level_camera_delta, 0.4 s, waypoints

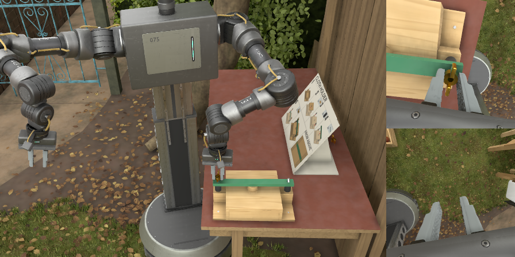R -569 835 974, -26 96 -5, -95 -26 -19, 31. L 41 1033 1083, 0 100 0, -99 0 15, 21. Base. Camera 1968, -3 59 80, 100 5 0

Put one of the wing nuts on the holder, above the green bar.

R500500500500500500500 L500503500500500500479 B501500500
